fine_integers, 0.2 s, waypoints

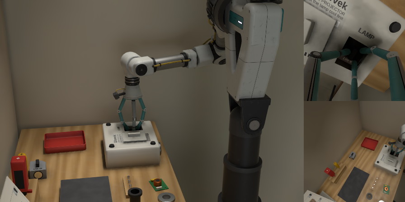R 300 -505 76, 0 0 -100, 0 -100 0, 29, tips 0 -18 200, 19 11 200, -19 11 199. Base. Camera 479 1211 888, -14 -92 -37, -99 15 0
29981,-50451,7567,31415,64,20,2885,0,-1802,19962,1940,1119,19960,-1902,1117,19948,0,0,0

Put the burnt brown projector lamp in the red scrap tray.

29958,-50437,7556,31419,65,19,771,0,-902,19962,940,519,19960,-909,517,19950,-2,6,0
